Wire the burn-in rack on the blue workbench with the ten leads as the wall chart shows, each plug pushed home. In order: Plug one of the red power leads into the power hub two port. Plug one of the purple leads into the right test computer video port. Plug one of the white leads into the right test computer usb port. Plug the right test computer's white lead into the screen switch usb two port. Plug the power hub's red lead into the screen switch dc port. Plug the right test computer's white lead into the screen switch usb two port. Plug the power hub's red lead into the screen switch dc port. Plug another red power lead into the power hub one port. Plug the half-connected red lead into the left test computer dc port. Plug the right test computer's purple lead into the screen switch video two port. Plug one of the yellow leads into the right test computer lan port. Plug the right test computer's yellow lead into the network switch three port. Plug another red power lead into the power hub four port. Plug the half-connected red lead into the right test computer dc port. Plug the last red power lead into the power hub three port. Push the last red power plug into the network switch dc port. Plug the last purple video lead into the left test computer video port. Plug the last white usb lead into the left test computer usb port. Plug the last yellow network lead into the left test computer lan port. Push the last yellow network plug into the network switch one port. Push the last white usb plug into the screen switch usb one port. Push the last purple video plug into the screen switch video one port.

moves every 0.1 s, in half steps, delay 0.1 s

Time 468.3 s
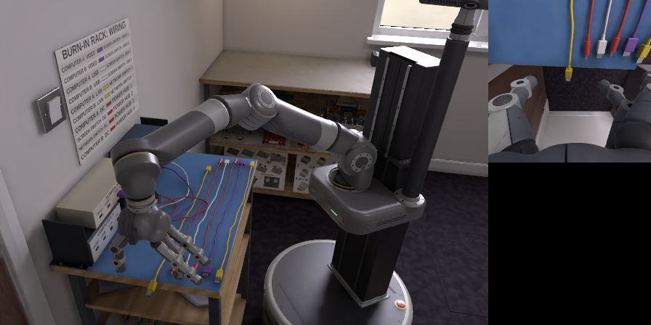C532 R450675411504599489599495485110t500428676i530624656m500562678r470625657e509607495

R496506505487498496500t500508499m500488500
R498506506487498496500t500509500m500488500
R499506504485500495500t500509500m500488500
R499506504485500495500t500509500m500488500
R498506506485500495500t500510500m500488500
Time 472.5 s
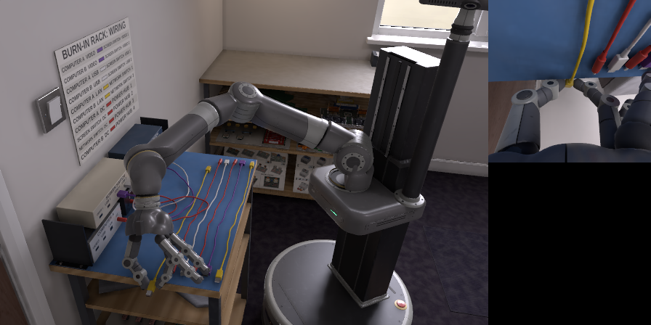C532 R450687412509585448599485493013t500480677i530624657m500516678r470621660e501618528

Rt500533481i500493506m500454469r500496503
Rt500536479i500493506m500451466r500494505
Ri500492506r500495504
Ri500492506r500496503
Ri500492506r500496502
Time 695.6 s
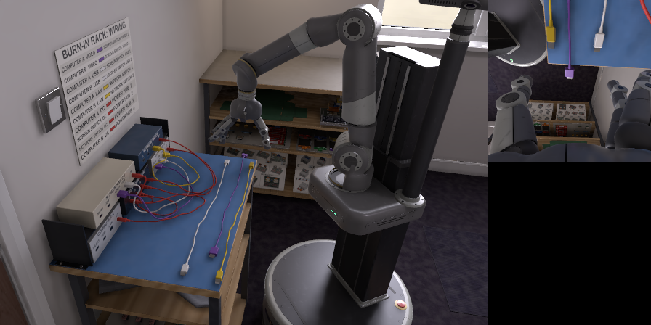C532 R504675569500600500401500516153t500411677i530622659m500589679r470625657e579558525

hold
R501500498503500499500t500506499i500502498m500492500
R501502498506500500500t500511499m500488500
R499504497508498501500t500510499m500489499
R501504498508498501500t500509499m500490499
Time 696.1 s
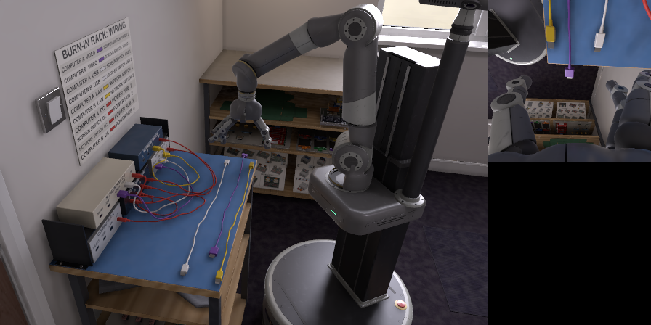C532 R504675569500600505401499515135t500419676i530621660m500577678r470625657e580558524

R501504498510498501500t500508500m500489500
R501504496510498501500t500507500m500488500
R499504496512498502500t500506500m500488500
R499504496515498501500t500507500m500488500
R501506496515498501500t500507500m500488500
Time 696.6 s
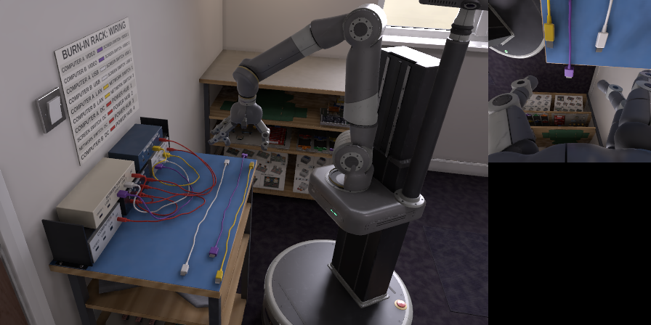C532 R505677568499599516401497513107t500430676i530621660m500559678r470625657e583558523

R501506496516498501500t500508499m500488500
R500506494516498501500t500509500m500488500
R500506494516498503500t500509500m500488500
R501508496516498503500t500509500m500488500
R499506496516498501500t500510500m500488500
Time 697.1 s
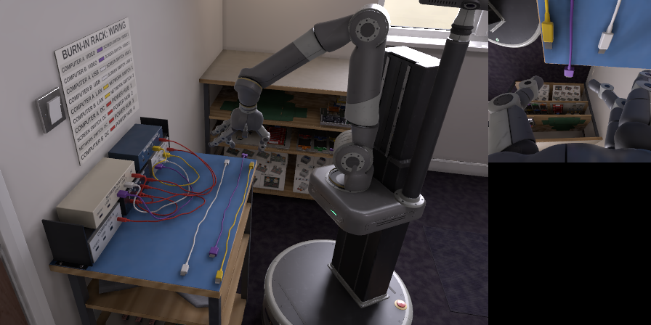C532 R505678568496596529401493511080t500440676i530621660m500543678r470625657e585558521

R499506496516500501500t500510500m500488500
R499506496514500503500t500509500m500488500
R501506496512498502500t500511500m500495500
R501506496512498502500t500512500m500495500
R499504496512498502500t500512500m500496500
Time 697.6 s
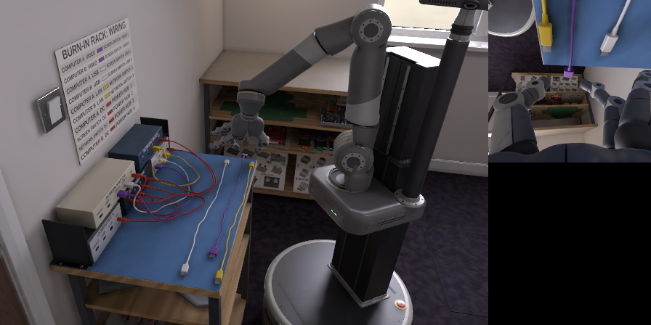C532 R504680567494591542401490509052t500455676i530621660m500530678r470625657e586558521

R499502497510500501500t500512500
R501502498508500501500t500513500
R501504498506500500500t500504499m500493498r500499501
R501504498504500501500t500514496i500500499m500478492r500496504
R501502498504500501500t500503499i500503497m500498499r500499500
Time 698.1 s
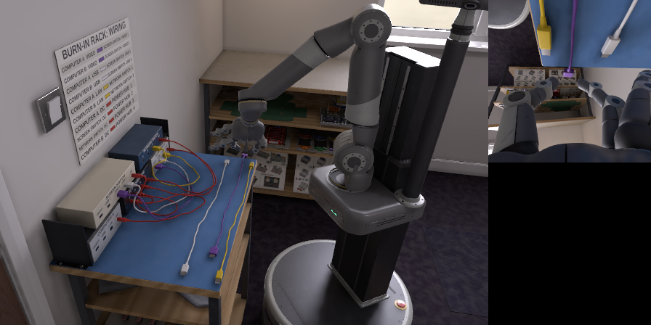C532 R504681566493588548401488508027t500469675i530621661m500518676r470624658e585558520

R500500500t500512497i500501499m500491497r500498502
R500500500t500499501i500505496m500513504r500504497
hold
Rt500496502r500504497
Ri500504496
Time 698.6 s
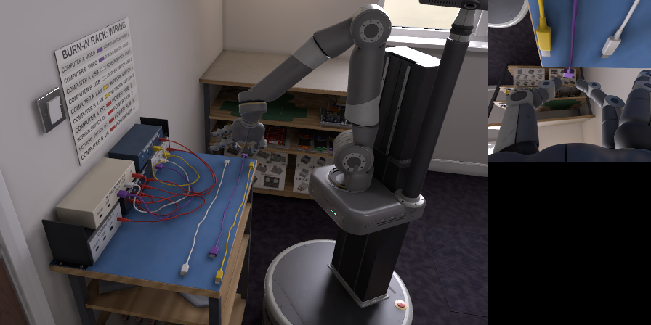C532 R505681566493587549401488508029t500473675i530622659m500525677r470624658e585558520

hold
Ri500503497
Ri500504496
R500502500
R498514499500502500500
R498526499501506498500
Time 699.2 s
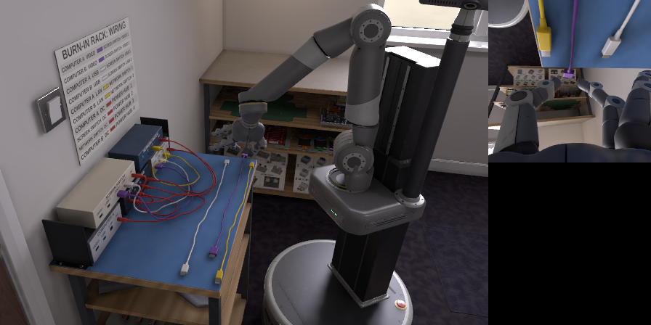C532 R504682566493587549401488508031t500472676i530622660m500526678r470625657e583558520

R498530499501506498500
R499526497500506500500
R501516498
hold
hold
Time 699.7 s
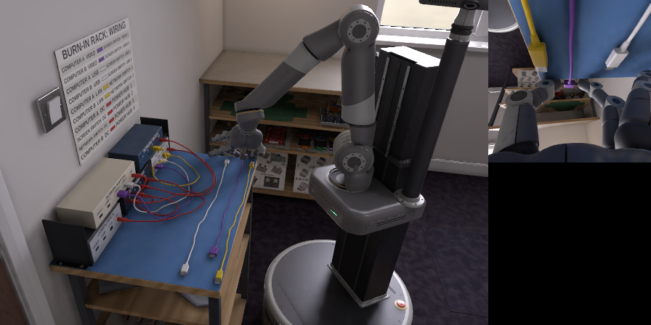C532 R504687566496587549401489512031t500472676i530622660m500526678r470625657e577558521

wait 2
Rt500505500i500503497m500496500
hold
Rm500496500
R498500499t500505500m500496500
Rt500505500m500496500
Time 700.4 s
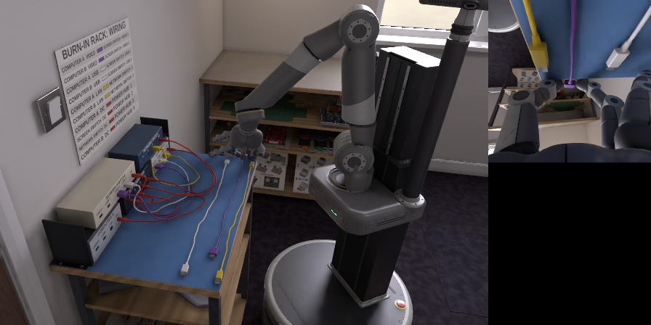C532 R504687566496587549401489512023t500476676i530621661m500521678r470625657e577558521

Rt500505500m500496500
Rt500506500m500496500
Rt500513495i500502498m500481492r500497503
Rt500526487i500499501m500462479r500493506
Rt500536479i500495504m500449465r500493506
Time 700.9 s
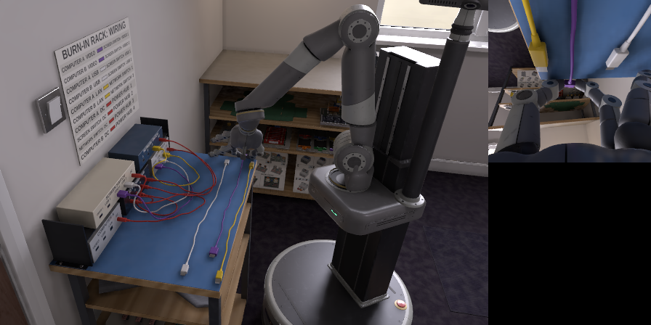C532 R504687566496587549401489512015t500480676i530619662m500518677r470622659e577558521

Ri500493505r500492506
Ri500492506m500448465r500492506
Rt500534481i500492505r500492506
Ri500492505r500492505
Ri500492505r500492505
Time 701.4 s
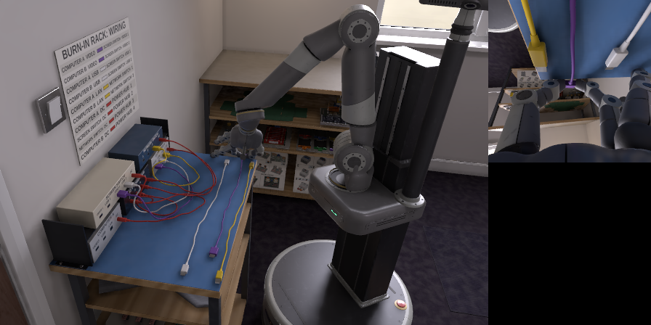C532 R504687566496587549401488512014t500482675i530611668m500518677r470610668e577558521

Ri500513490r500516487
Ri500519485
Ri500519484
Ri500509491
Ri500501500
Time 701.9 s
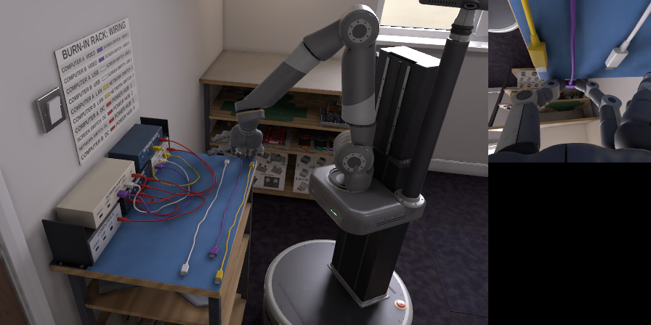C532 R504687566496587549401488512014t500482675i530629653m500518677r470625656e577558521

Ri500497504
Ri500496505
hold
hold
hold
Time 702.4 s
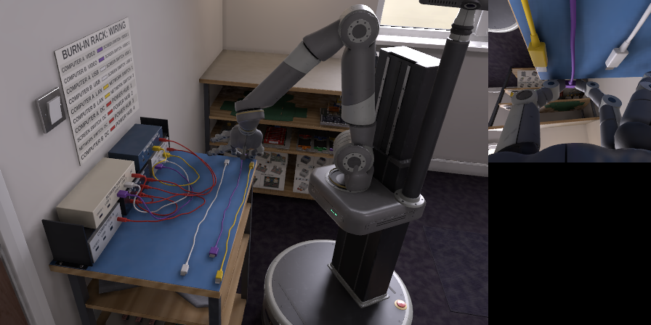C532 R504687566496587549401489512014t500482675i530624657m500518677r470626656e577558521

R499478497498500499500
R499452496497500497500
R499428491
R492420485499496497500
R480422460499488496500
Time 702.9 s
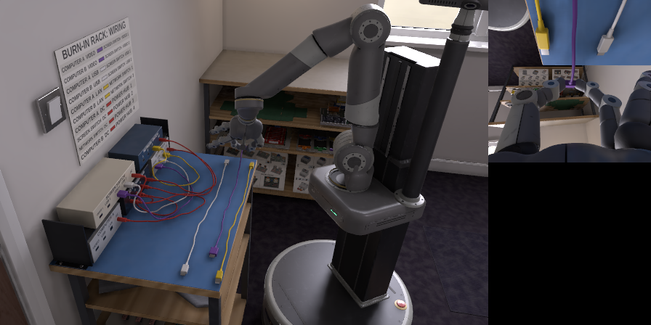C532 R503673564497588548401490511014t500482675i530624658m500518677r470626656e587558520

R467430434503480497500
R456442416505474497500
R451450406505470497500
R449460401504468499500
R449466399506468502500
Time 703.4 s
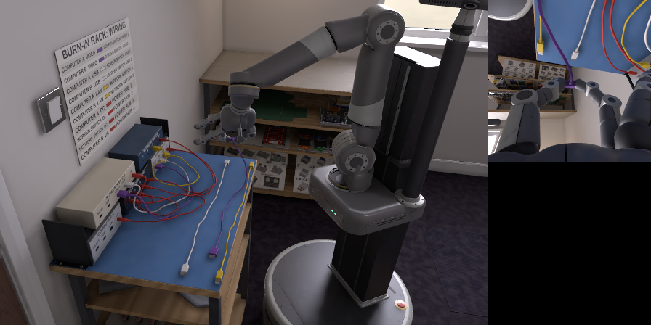C532 R491657541486586549401492485014t500482675i530624658m500518677r470626656e591558518

R449472399506466502500
R445478398506466502500
R446486396506466502500
R446494396504464501500
R446498396503464503500
